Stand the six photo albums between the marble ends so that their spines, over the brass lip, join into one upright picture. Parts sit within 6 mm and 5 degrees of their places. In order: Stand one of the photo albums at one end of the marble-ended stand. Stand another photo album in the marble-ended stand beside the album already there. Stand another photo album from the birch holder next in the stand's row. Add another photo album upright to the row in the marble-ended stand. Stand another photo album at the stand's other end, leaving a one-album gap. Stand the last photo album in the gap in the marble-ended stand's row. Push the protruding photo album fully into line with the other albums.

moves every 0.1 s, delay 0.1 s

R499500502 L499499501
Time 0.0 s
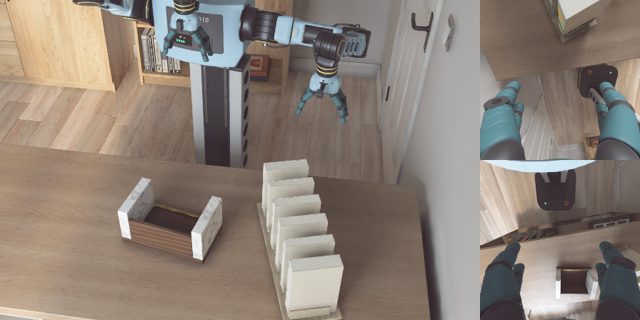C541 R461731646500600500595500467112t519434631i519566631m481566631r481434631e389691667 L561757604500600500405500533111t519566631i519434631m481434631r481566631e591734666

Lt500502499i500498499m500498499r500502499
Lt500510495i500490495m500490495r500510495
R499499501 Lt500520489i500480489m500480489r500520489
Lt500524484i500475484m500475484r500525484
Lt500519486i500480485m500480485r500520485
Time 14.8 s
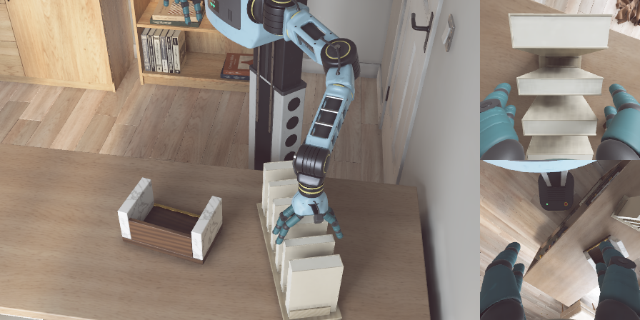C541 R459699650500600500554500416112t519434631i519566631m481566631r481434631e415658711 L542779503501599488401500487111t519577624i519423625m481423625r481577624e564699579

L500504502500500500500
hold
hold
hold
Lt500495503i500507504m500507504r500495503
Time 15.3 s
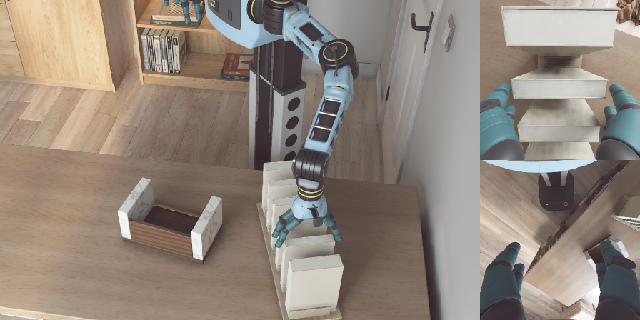C541 R459699650500600500554500416112t519434631i519566631m481566631r481434631e415658711 L542780503501599488401500487111t519577624i519423625m481423625r481577624e563699578

Lt500489507i500513506m500513506r500489507
Lr500489506
Lt500490504i500499500m500511504r500489505
Lt500502499m500512502r500489502
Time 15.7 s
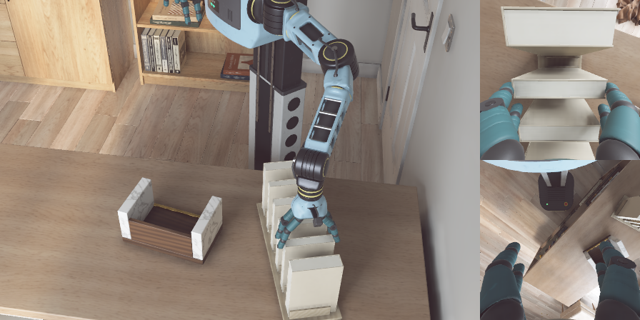C541 R459699650500600500554500416112t519434631i519566631m481566631r481434631e415658711 L542780503501599488401500487111t519570629i519428628m481435630r481567630e563699578

Lt500503498m500514501r500487501
Li500501500m500512500r500488500
Lm500511499r500489499
Lm500510500r500489500
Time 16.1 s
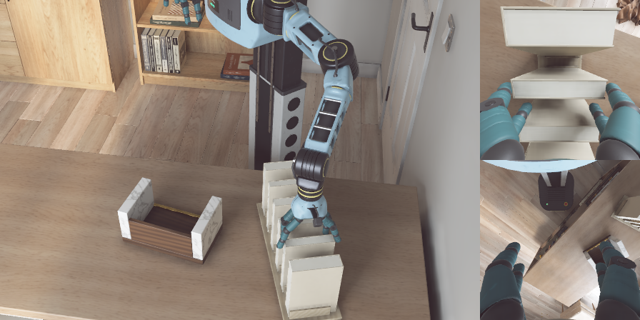C541 R459699650500600500554500416112t519434631i519566631m481566631r481434631e415658711 L542780503501599488401500487111t519573627i519426627m481450631r481552631e563699578

Lm500511500r500489500
Lm500512500r500488500
Lm500511500r500489500
Lt500495502i500506503m500505500r500495500
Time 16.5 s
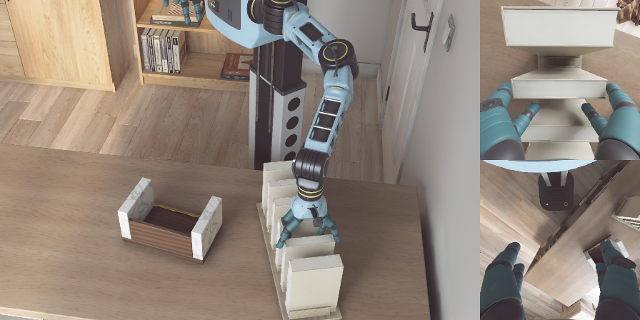C541 R459699650500600500554500416112t519434631i519566631m481566631r481434631e415658711 L542780503501599488401500487111t519573627i519426627m481462631r481539631e563699578

Lt500484506i500523508m500518498r500482498
Lt500474507i500539508m500531491r500469492
Lt500472506i500545507m500534488r500466489
Lt500468507i500550507m500527488r500472489
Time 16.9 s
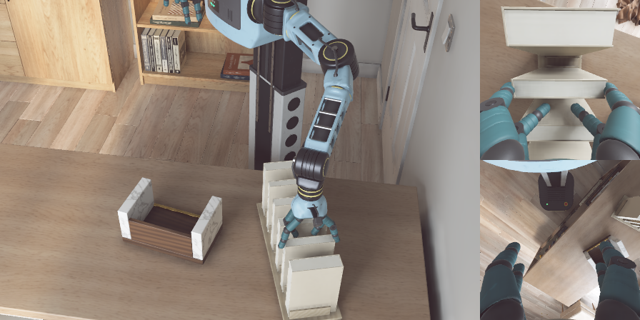C541 R459699650500600500554500416112t519434631i519566631m481566631r481434631e415658711 L542780503501599488401500487111t519568629i519429628m481489626r481513626e563699578

Lt500467507i500551507m500513494r500486494
Lm500505499r500494498
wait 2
L501493502
L501483502
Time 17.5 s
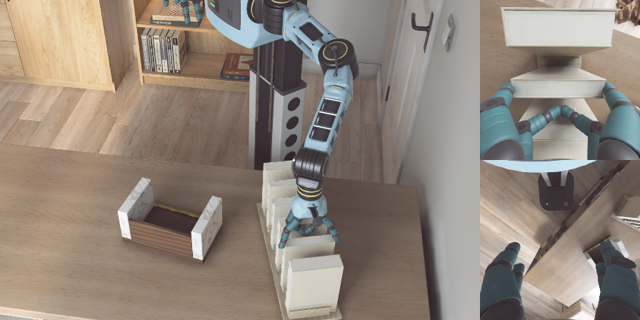C541 R459699650500600500554500416112t519434631i519566631m481566631r481434631e415658711 L542780503501599488401500487111t519567630i519429628m481495624r481507624e563699578

L501466502
L500451502
L500438503e508500507
L500433503
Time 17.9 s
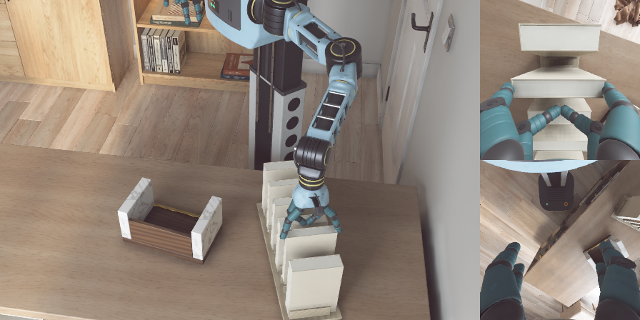C541 R459699649500600500554500416112t519434631i519566631m481566631r481434631e415658711 L542766502501599488401500487111t519567630i519429628m481495624r481507624e568699581

L500431502
L500432501
L500432501500499500500
L497434503500497500500
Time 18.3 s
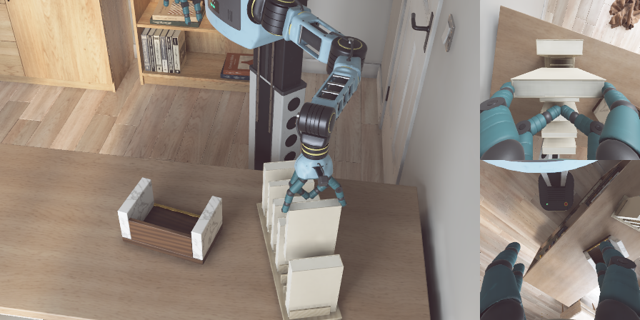C541 R459699649500600500554500416112t519434631i519566631m481566631r481434631e415659711 L542743502501599488401499487111t519566630i519429628m481495624r481507624e568698581

L486445510500491499500
L472460517500484499500
L457477524499480499500
L447488528499478500500
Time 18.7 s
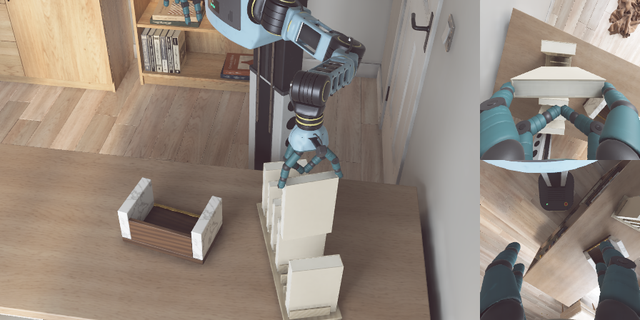C541 R459699650500600500554500416112t519434631i519566631m481566631r481434631e415659711 L535728506504599488404500471111t519566630i519428628m481495624r481507624e565696579

L442495531499478500500
L441498533500478500500
L440498533500478500500
L439498533500478500500
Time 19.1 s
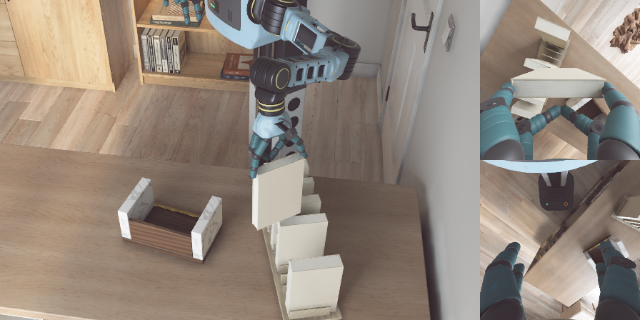C541 R459699649500600500554500416112t519434631i519566631m481566631r481434631e415659711 L515727517508599488415500447111t519566630i519429628m481495624r481507624e561695577

L439498533500478500500
L439499534499478501500t500470506i500553507m500506497e468491488
L440499534499478500500e465489489
L440498534499478500500
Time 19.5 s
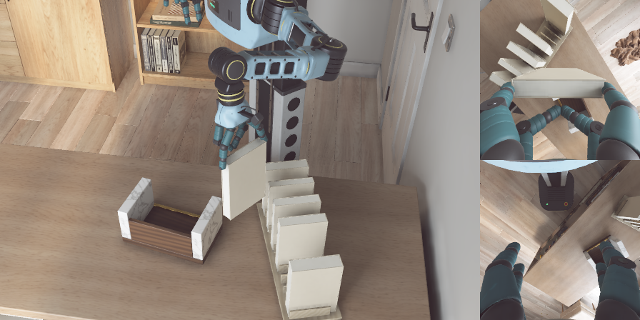C541 R459699649500600500554500416112t519434631i519566631m481566631r481434631e415658711 L494727527511599489432499426111t519567630i519429628m481495624r481507624e551692573

L440497533499478500500
L441498532500478500500
L446498530500480501500
L454498526499483501500
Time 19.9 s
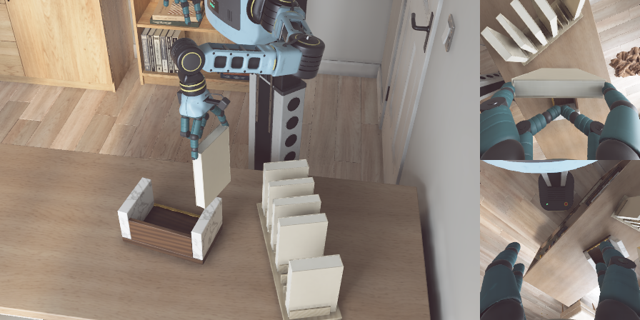C541 R459699650500600500554500416112t519434631i519566631m481566631r481434631e415658711 L473727538514599492454499411111t518567630i519429629m481495624r481507624e535689570

L468498520499488501500
L481498513500493500500
L491498507500497500500
hold
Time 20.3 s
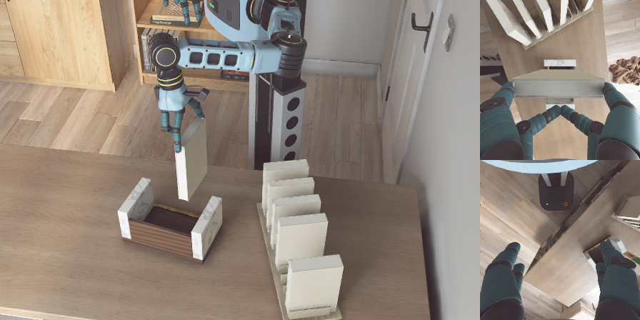C541 R459699650500600500554500416112t519434631i519566631m481566631r481434631e415658711 L464727542514599493464499407111t518567630i519429629m481495624r481507624e528688570

hold
hold
hold
hold
hold
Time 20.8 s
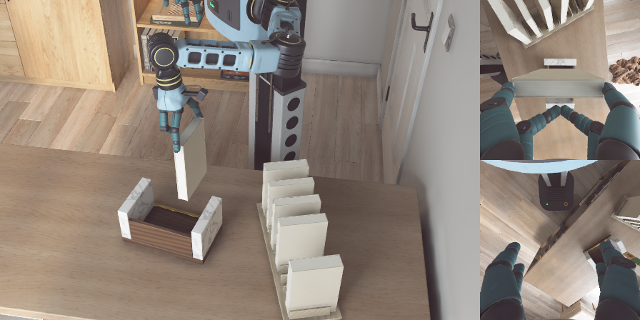C541 R459699650500600500554500416112t519434631i519566631m481566631r481434631e415658711 L464727542514599493464498407111t518567630i519429629m481495624r481507624e528688570

L501498503i500554506
hold
hold
hold
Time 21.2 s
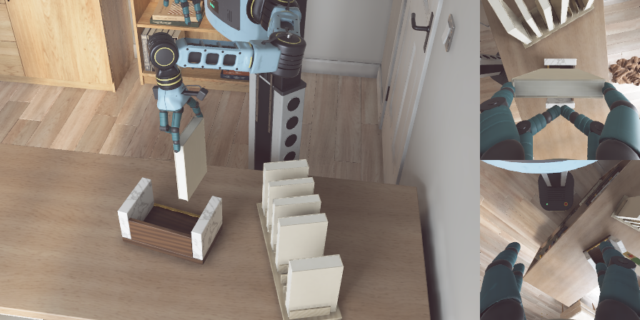C541 R459699649500600500554500416112t519434631i519566631m481566631r481434631e415658711 L464727543514599493464498407111t518567630i519429629m481495624r481507624e528688570

L501508502
L501521502
L501538502500499499500
L501549501e501512499
L501556501499499498500e498513499
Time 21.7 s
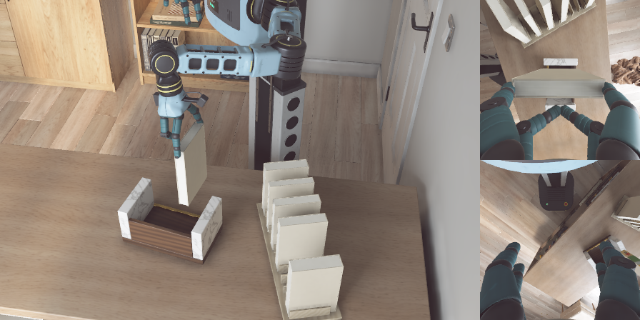C541 R459699650500600500554500416112t519434631i519566631m481566631r481434631e415658711 L464736543515599493465499406111t518567630i519429629m481495624r481507624e529692570

L501557501
L504553501
L507547500
L508541498
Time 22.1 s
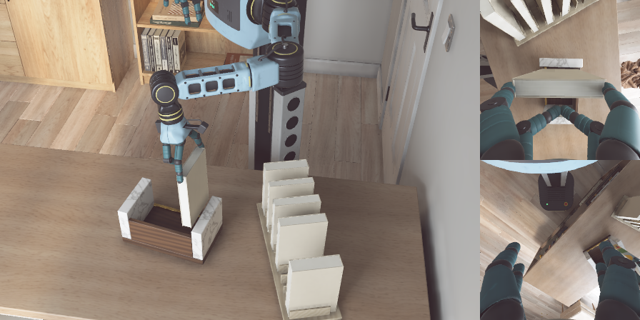C541 R459699649500600500554500416112t519434631i519566631m481566631r481434631e415658711 L465757542517598493465499406111t518567630i519429629m481495624r481507624e529697569

L506536496500500501500
L503530496
L500524497
L500519499
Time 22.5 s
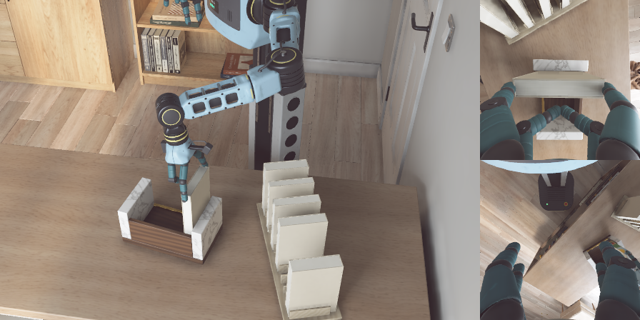C541 R459699649500600500554500416112t519434631i519566631m481566631r481434631e415658711 L466770540516598493465499406111t518567630i519429629m481495624r481507624e528700569

L500516500
L500513501
L501511501
L500506501
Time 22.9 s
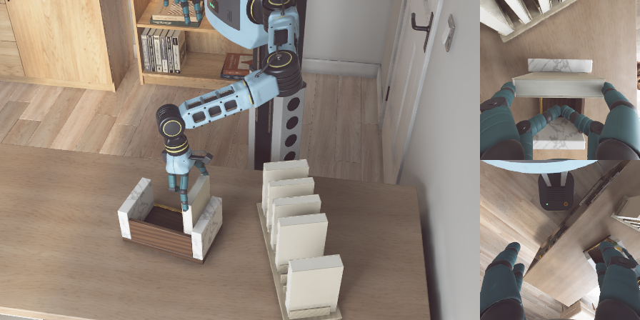C541 R459699650500600500554500416112t519434631i519566631m481566631r481434631e415658711 L466775540516599494465500406111t518567630i519429629m481495624r481507624e527702570

hold
hold
hold
L501501501
